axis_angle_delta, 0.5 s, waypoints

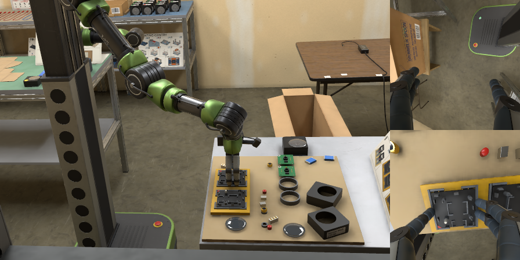R 583 -504 973, 0 0 -100, 0 -100 0, 74, tips 0 -46 146, 12 45 146, -12 45 147. L 137 219 982, 34 0 -94, -94 0 -34, 126, tips 0 75 145, 12 -74 147, -12 -74 147. Base. Camera 651 -1754 1762, -13 88 -45, 99 11 -6

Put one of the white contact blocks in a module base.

right position: 0.0 0.0 0.8; rotation: -0.52 -0.85 -0.01 0.9; gripper: 7.3; thumb: 0.0 0.1 0.0; index: 0.0 -0.1 0.0; middle: 0.0 0.0 0.0
left position: -0.1 -0.1 0.0; rotation: 0.54 0.84 -0.07 0.4
base: 0.0 0.0 0.0
